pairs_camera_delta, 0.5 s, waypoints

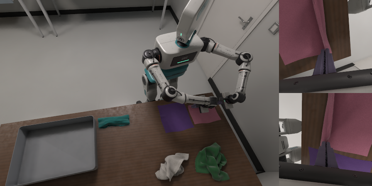R 460 116 1173, -11 22 97, 14 97 -21, 2. L 660 90 1204, -12 23 97, -14 -97 21, 2. Base. Camera 1888, 6 -51 -86

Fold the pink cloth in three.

R: position x=+1 y=+39 z=+14 rotation rx=+6.7 ry=-0.9 rz=+1.0 grip=+3 | L: position x=+4 y=+37 z=+14 rotation rx=+6.9 ry=-0.7 rz=+0.9 grip=-1 | base forward=+0 left=+0 turn_left=+0.0
